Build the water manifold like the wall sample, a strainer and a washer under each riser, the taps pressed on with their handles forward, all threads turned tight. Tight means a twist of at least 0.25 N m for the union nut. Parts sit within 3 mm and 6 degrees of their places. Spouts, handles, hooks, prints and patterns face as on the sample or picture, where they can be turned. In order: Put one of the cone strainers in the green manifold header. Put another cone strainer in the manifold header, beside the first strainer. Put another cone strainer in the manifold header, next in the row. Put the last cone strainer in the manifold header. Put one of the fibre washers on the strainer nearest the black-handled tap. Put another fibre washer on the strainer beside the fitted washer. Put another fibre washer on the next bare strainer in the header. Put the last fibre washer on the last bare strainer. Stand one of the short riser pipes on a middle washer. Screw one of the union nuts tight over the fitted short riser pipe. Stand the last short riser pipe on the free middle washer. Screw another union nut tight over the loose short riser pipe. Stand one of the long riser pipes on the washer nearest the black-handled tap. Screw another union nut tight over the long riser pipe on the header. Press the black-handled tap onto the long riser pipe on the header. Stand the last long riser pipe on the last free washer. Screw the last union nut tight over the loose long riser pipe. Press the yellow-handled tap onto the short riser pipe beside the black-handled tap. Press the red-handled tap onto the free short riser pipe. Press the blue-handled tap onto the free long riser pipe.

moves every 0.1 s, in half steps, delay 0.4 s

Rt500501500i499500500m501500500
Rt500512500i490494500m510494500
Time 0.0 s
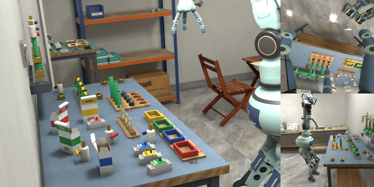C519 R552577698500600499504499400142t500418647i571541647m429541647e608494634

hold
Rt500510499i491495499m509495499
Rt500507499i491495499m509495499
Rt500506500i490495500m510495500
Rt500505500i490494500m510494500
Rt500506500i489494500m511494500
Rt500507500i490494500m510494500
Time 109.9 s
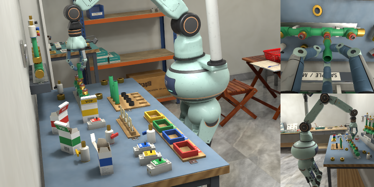C519 R423607673500600500478500402014t500485646i513508646m486508646e494503700

R504510501
R502510501
R500510500
R500510500
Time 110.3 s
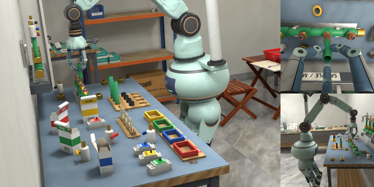C519 R423607673500600500478500402014t500485646i513508646m486508646e494503700

R500510500
R500510500
R500510500
R500512500
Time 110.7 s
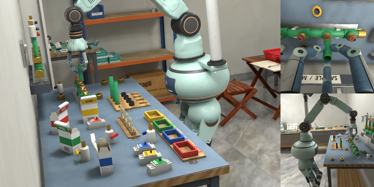C519 R423609673500600500478500402014t500485646i513508646m486508646e494504700

R500512500
R500510500
R500510500
R500510500
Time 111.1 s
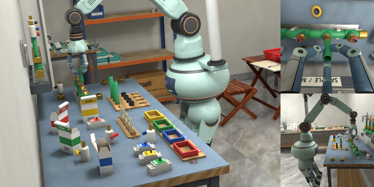C519 R423612673500600500478500402014t500485646i513508646m486508646e493504700

R500508500
hold
R500500500
hold
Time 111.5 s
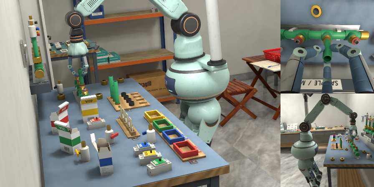C519 R423614673500600500478500402014t500485646i513508646m486508646e492505699

R500500500
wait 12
Rt500512494i486491492m516491491
Rt500506497i493496496m508496496
Rt500499500i500501500m499500500
Rt500498500i502501500m498501500
Rt500496500i503502500m496502500
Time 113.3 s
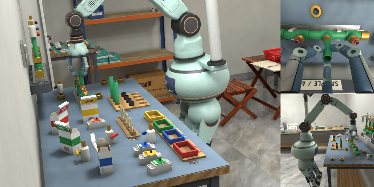C519 R423614673500600500478500402014t500485646i513508646m486508646e492506699

Rt500488500i510506500m490506500
Rt500485500i513507500m488507500
Rt500489500i510505500m491505500
hold
Rt500499500
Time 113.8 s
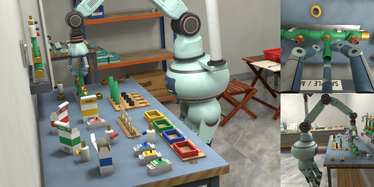C519 R423614673500600500478500402020t500483647i515509646m484509646e492506699

hold
hold
hold
hold
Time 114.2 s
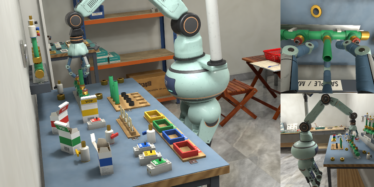C519 R423614673500600500478500402047t500468647i527515646m473516647e492506699

hold
R500490500
R500478500
R499456502
R496436505
R482446526499500502500
R458476554498500508500
R443504570497500510500
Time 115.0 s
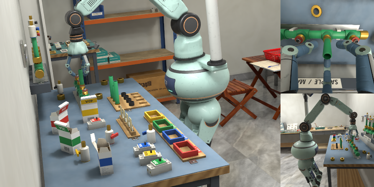C519 R423612673500600500478500402048t500468647i527515646m472516647e493505700

R439518575496500511500
R442532572496500511500
R447544565498500512500
R453564550
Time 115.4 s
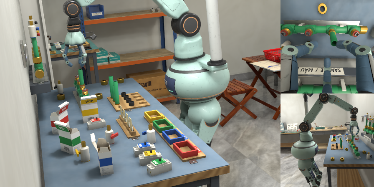C519 R419602679497600499478498403048t500468647i527515646m472516647e495502703

R466582529
R476588511499500502500
R482586503
R485568500
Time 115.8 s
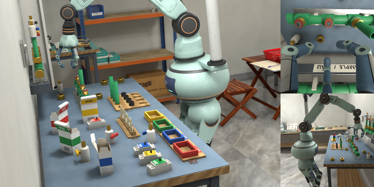C519 R406609694489599496478494403048t500468647i527515646m472516647e488506710

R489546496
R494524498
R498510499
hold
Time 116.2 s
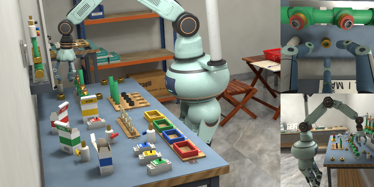C519 R399627698488599496478493403048t500468647i527515646m472516647e478517711

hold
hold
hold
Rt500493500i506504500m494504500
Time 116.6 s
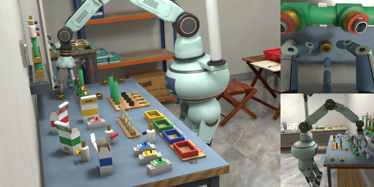C519 R398634698488599496478493403048t500468647i527515646m472516647e475522710

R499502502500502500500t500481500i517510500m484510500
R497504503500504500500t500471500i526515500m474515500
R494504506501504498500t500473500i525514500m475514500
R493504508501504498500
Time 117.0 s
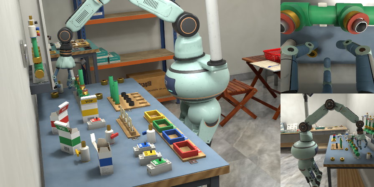C519 R398634698488599496478493403048t500468647i527515646m472516647e475522710

R494506506501506498500m493504499
R494508506499506498500i502502500
R492506506498506499500
R493506508500504500500
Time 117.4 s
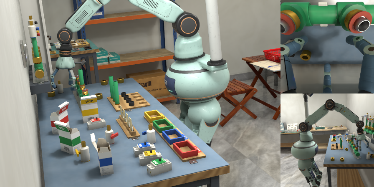C519 R397634699488599496476494403103t500440647i551529647m449530647e475523711

R495506509501504498500
R494506506501506498500
R494506506501506498500
R494506506501506498500
